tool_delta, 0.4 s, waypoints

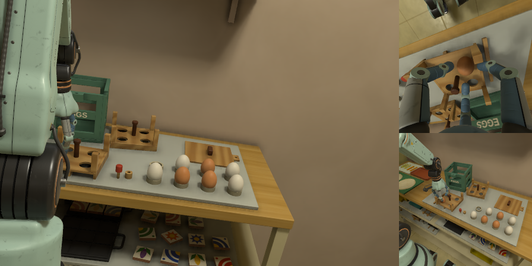R -302 407 841, 2 100 5, -68 -3 73, 52, tips 0 -34 146, 30 17 146, -29 17 146. Base. Camera 488, 6 35 94, 98 -18 0

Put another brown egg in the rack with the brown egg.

R470475465501501499501t500500500i500500500m499501500 B500500500
